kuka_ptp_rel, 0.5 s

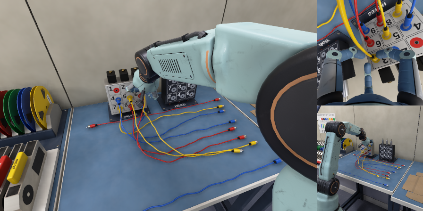R joints -10 6 92 -17 30 -12, 616 75 145, 66 0 -75, 63 55 55, 29, tips 0 -21 132, 20 12 132, -23 6 131. Torso joints 107. Base. Head -18 38. Camera 76 183 488, 75 -24 -62, -31 -95 0

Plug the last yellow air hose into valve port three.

PTP_REL {A1 -0.19, A2 -1.23, A3 0.15, A4 1.14, A5 1.99, A6 -1.06}
GRIP(31.4)
SET_index({index_x -0.2, index_y -1.4, index_z 0.1})
SET_middle({middle_x 4.0, middle_y 4.3, middle_z 1.8})
